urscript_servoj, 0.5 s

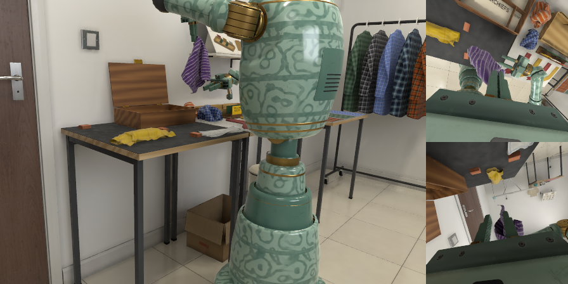R joints 47 43 -53 92 146 -65 -62, 471 -82 994, -2 97 -26, -100 -3 -1, 26. L joints 111 14 -78 79 145 -119 -61, 487 5 1214, 3 -21 -98, 17 -96 21, 2. Torso joints 359. Base. Camera -597 1108 1094, 64 -74 -22, -75 -66 4
servoj([0.8183, 0.7485, -0.9261, 1.5971, 2.5468, -1.1369, -1.0887]) # right
rq_move(196) # right
servoj([1.9324, 0.2484, -1.3561, 1.3868, 2.5263, -2.0698, -1.0604]) # left
rq_move(251) # left
set_torso([0.359])
set_base([0.000, 0.000, 0.0000])

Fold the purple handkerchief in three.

servoj([0.7936, 0.6535, -0.9509, 1.6488, 2.4362, -0.9839, -1.0790]) # right
rq_move(248) # left
